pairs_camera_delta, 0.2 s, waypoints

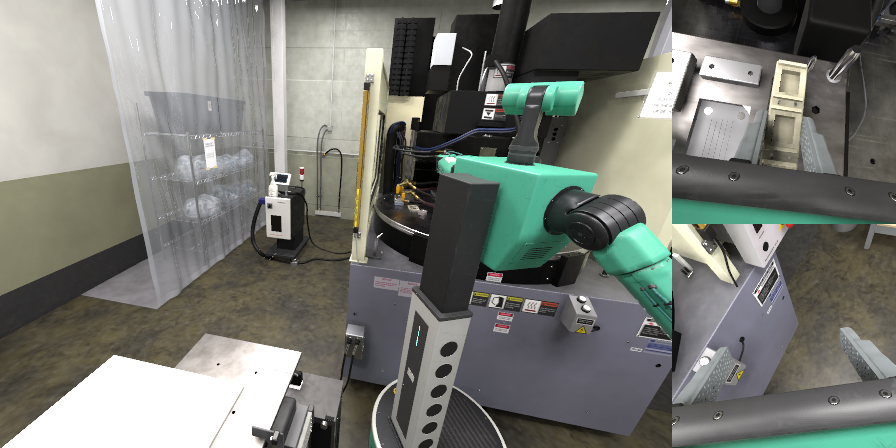R 1121 182 851, 61 55 57, 39 42 -82, 110. L 887 -160 1432, 9 48 87, 98 12 -17, 34. Base. Camera 1544, 5 -94 -35

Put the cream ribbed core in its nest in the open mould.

R: position x=+0 y=+0 z=+0 | L: position x=-1 y=+3 z=+0 rotation rx=+0.4 ry=+0.0 rz=+0.0 grip=-10 | base forward=+0 left=+0 turn_left=+0.0
